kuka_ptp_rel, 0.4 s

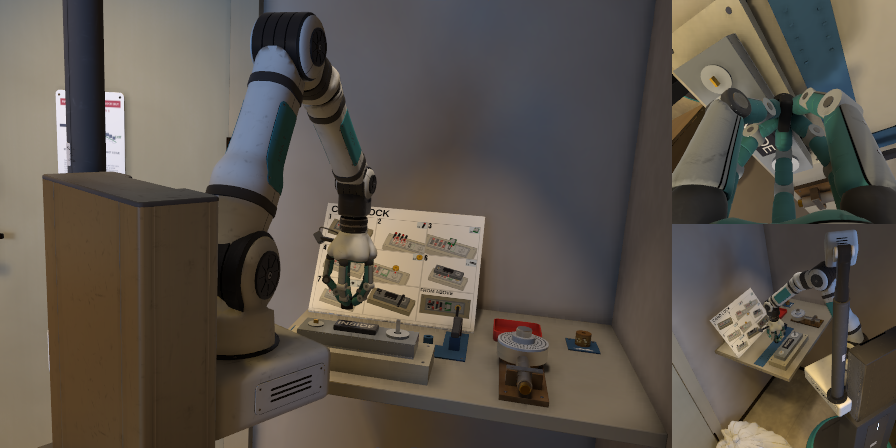R joints -23 20 112 0 48 73, 511 191 120, 1 0 -100, 64 -77 0, 14, tips 0 -17 144, 21 -5 147, 8 9 147, -9 12 144, -11 -6 146. Torso joints 709. Base. Camera -437 -701 528, 70 69 -19, 71 -70 5

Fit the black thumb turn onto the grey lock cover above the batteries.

PTP_REL {A1 -4.78, A2 -6.59, A3 9.56, A4 -0.13, A5 -2.83, A6 -18.28}
GRIP(0.0)
